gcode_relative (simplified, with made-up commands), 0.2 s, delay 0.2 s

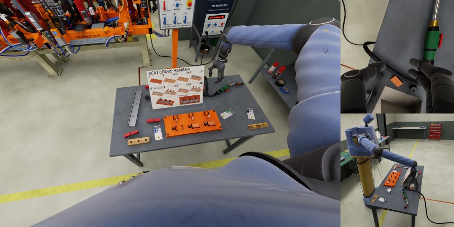R 898 -509 84, 0 1 -100, -93 -36 0, 60, tips 0 -42 177, 15 41 178, -15 40 178. Base. Head -8 58. Camera 128 -19 841, 52 -7 -85, -14 -99 0

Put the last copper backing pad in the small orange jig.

G91 G1 X-16.0 Y38.1 Z-2.5 A0.1 B-0.1 C-15.5 S60.1
